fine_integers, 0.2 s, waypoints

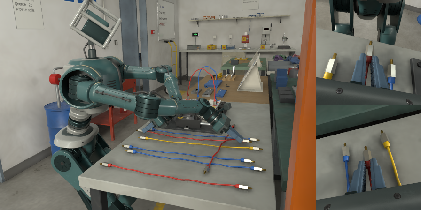R 698 -166 26, 76 -19 -62, -25 -97 -1, 10. L 279 -59 25, -76 18 -62, 24 97 -1, 10. Base. Camera 480 -1259 469, -11 96 -26, 99 11 -3
69773,-16576,2569,27150,-3483,13201,1046,27899,-5906,2472,-2810,-22236,-1214,1046,0,0,0

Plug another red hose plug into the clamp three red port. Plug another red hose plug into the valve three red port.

69209,-15656,6513,27832,-5519,12233,26,28420,-5548,5906,-1813,-23582,-1436,28,-2,18,2
